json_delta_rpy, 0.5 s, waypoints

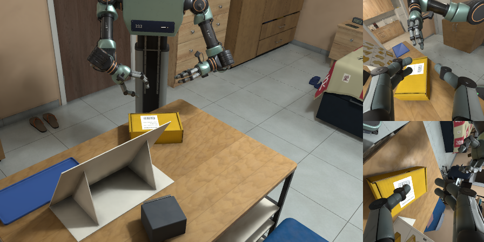R 577 -46 198, -7 76 -65, -6 64 76, 49, tips 0 -36 146, 12 31 147, -12 31 147. L 519 124 232, 25 -91 -32, -93 -14 -33, 45, tips 0 31 145, 12 -31 147, -12 -31 147. Base. Camera 1949 -9 955, -83 9 -56, 6 100 7

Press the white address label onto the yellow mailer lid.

{"right": {"position": {"x": -5.9, "y": -7.9, "z": 13.4}, "rotation": {"roll": 0.2, "pitch": 0.3, "yaw": 0.3}, "grip": 0.36, "thumb": {"thumb_x": 0.0, "thumb_y": 3.4, "thumb_z": -0.3}, "index": {"index_x": 0.0, "index_y": 0.1, "index_z": -0.1}, "middle": {"middle_x": 0.0, "middle_y": 0.1, "middle_z": -0.1}}, "left": {"position": {"x": 0.3, "y": -0.3, "z": -0.4}, "grip": 0.36, "thumb": {"thumb_x": 0.0, "thumb_y": 0.1, "thumb_z": 0.0}, "index": {"index_x": 0.0, "index_y": -0.1, "index_z": -0.1}, "middle": {"middle_x": 0.0, "middle_y": 0.2, "middle_z": -0.1}}}
